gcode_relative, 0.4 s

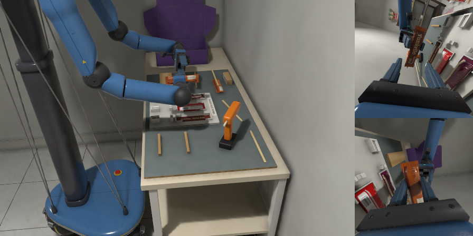R 462 5 165, 1 98 -18, 0 18 98, 37. L 495 92 170, 6 -99 -12, -11 11 -99, 61. Base. Camera 392 -1207 772, 4 83 -55, 100 -8 -4

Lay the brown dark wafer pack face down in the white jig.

T1 G91 G1 X13.8 Y-33.7 Z-19.0 A-23.7 B0.4 C-0.1 S35.0
T2 G91 G1 X15.9 Y40.7 Z-21.1 A17.1 B12.9 C11.5 S60.9
